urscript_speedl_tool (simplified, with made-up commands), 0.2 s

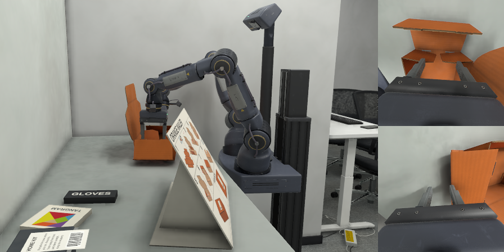R -137 364 1766, 0 93 -36, -2 -36 -93, 44. L -149 328 1426, -2 100 0, -100 -2 3, 79. Base. Camera 422, 0 19 98, 100 -1 0

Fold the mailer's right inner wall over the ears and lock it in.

right: speedl(in_tool([-0.003, 0.138, -0.006, -0.70, 0.01, -0.04]), a=5)
right: rq_move(152)
left: speedl(in_tool([0.000, 0.000, 0.000, 0.00, 0.00, 0.00]), a=5)
left: rq_move(69)
set_base([0.000, 0.000, 0.00])
